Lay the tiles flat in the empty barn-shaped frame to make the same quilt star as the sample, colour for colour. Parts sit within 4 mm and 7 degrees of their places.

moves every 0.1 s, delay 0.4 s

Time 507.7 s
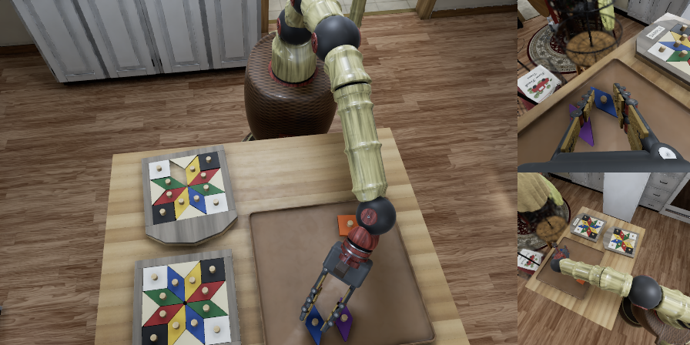C557 R533742308459570442418499557039e543656447

R499498502500500499477
R499498501
R499498501
hold
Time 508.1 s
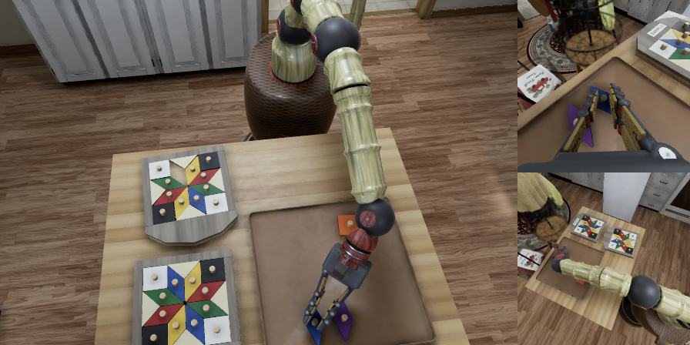C557 R533743308459570442418499557023e543657446

hold
hold
hold
hold
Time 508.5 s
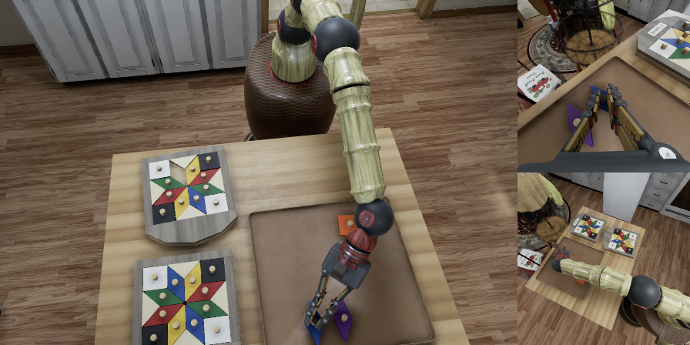C557 R533743308460571442418500557014e543657446

hold
hold
R498492502
R497485504
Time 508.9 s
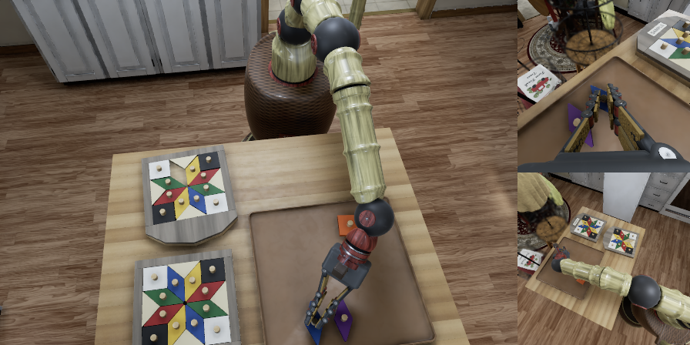C557 R533743308460571442418500557013e543657446

R491475510499499501500
R484471519498498501500
R471470531497496502500
R461473542497494502500
R455478548497493502500
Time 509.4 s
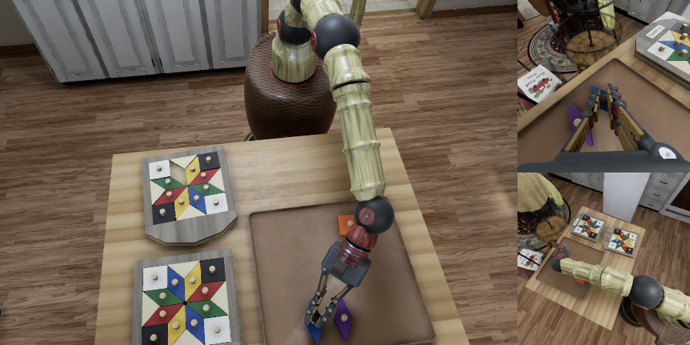C557 R532740309460571442418500557013e543656447

R455483550497494502500
R455489550498494502500
R455492550498494501500
R454494550499493501500
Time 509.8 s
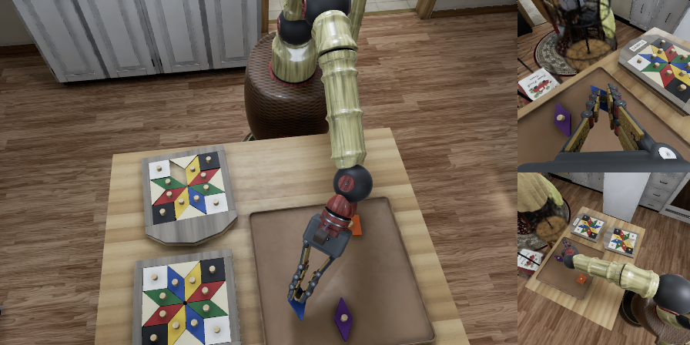C557 R520730322462567436414500551013e537643460

R454495551499493501500
R454497551499493501500
R454499551499494501500
R454500551500494500500
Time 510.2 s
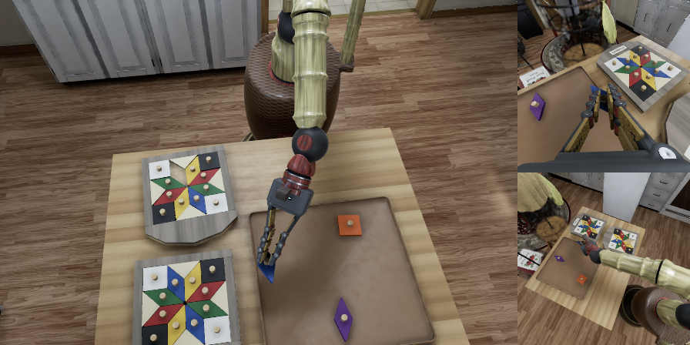C557 R503726342468563430409501542013e528633481

R454501550500494500500
R454502550501493500500
R454503551502493500500
R454504551503493500500
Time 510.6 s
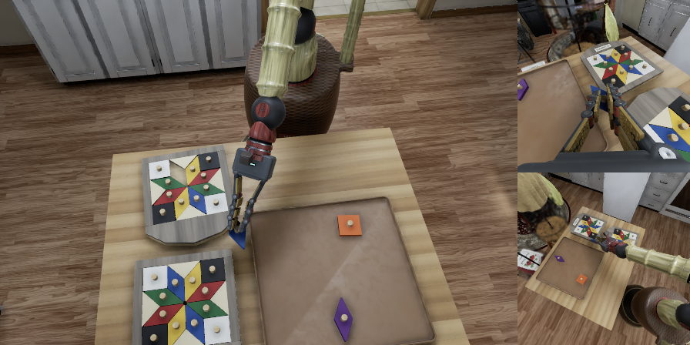C557 R484725363474561425406500533013e522629500

R454506550504494500500
R454508550505494500500
R456508549505494499500
R462509543505494499500
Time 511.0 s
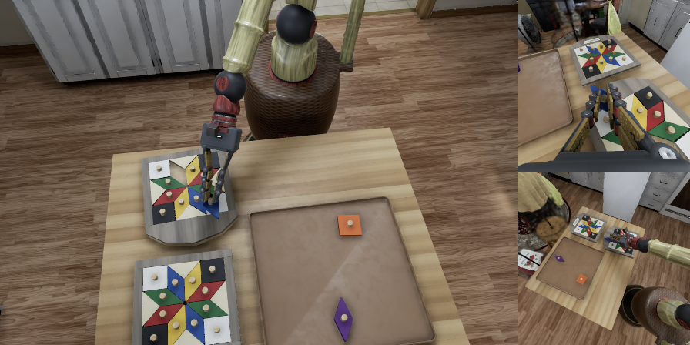C557 R466726383482562424403500523013e519624512

R468509534505495500500
R477508524505497500500
R484506517
R492505510502499500500
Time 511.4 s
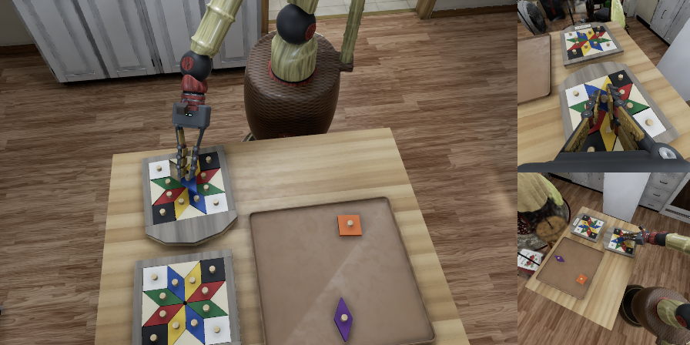C557 R449729403490566426401501514013e513619514

R496504505
hold
hold
hold
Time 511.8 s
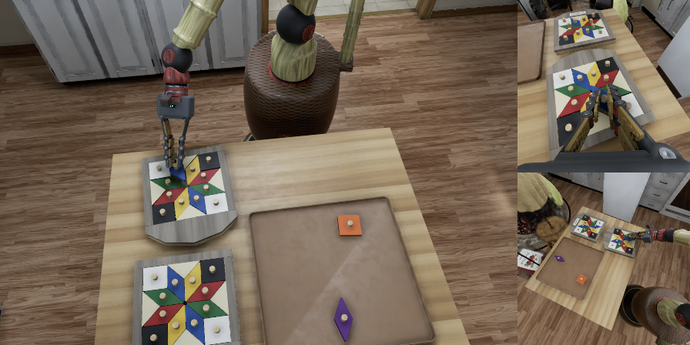C557 R440733413494570429400501509013e507619514

hold
R501498501
hold
R503498501
hold
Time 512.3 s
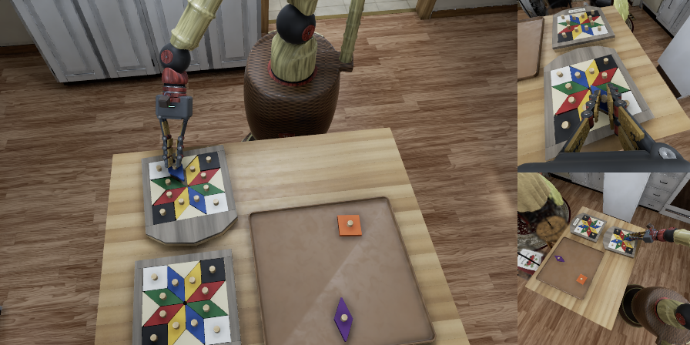C557 R439734413494571429400501509013e506619513

hold
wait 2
R501503500500500501500
R502508500500501501500
R502509500
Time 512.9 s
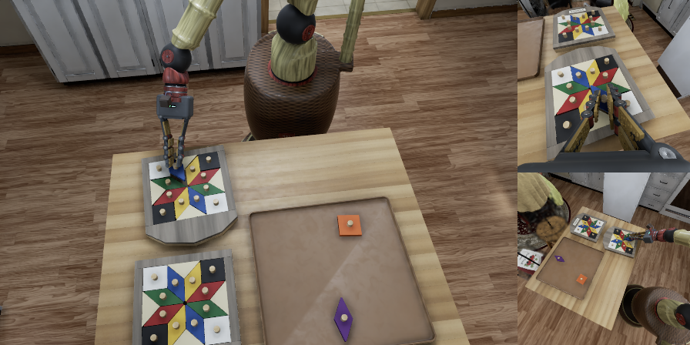C557 R440734413494571429400501509013e506619514

R501505501
R501501501
hold
hold
hold
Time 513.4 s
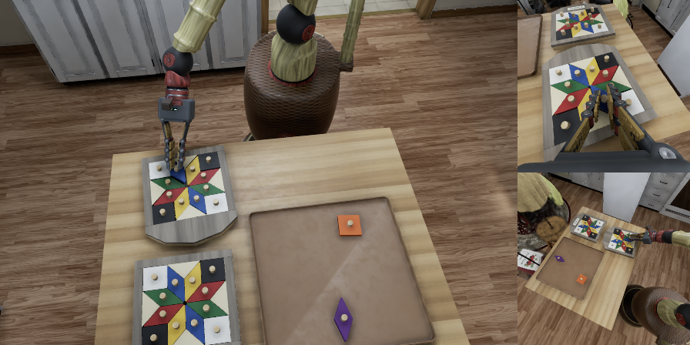C557 R440737413493571430400500510013e506620513

R501500501
R501502501
R501503501
R501503501
R501502501
R501502501
